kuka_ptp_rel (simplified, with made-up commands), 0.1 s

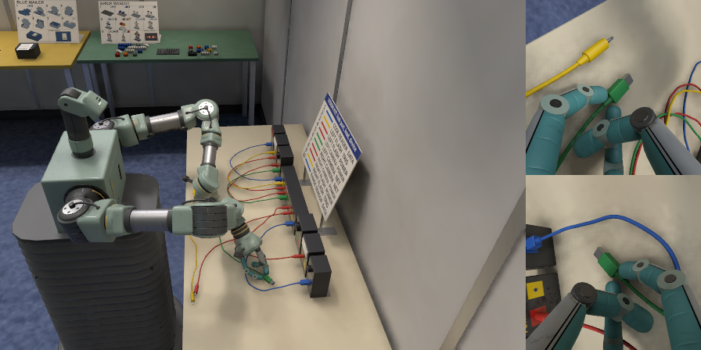R joints 103 18 -131 105 -148 100 111, 566 -219 18, 44 -51 -73, -48 56 -68, 23, tips 0 28 103, 13 8 146, -14 7 146. L joints 99 16 -123 117 -134 126 144, 390 215 19, 0 68 -73, 1 73 68, 24, tips 0 -28 102, 14 -8 146, -14 -8 146. Torso joints 297. Base. Camera 397 -1129 1127, 13 79 -60, 99 -13 4

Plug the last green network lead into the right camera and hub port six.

R: PTP_REL {A1 -0.21, A2 0.11, A3 -0.09, A4 -0.14, A5 -0.16, A6 -0.18, A7 0.04}
R: GRIP(23.0)
L: PTP_REL {A1 -0.18, A2 0.06, A3 -0.11, A4 0.00, A5 -0.16, A6 -0.09, A7 0.10}
L: GRIP(24.2)
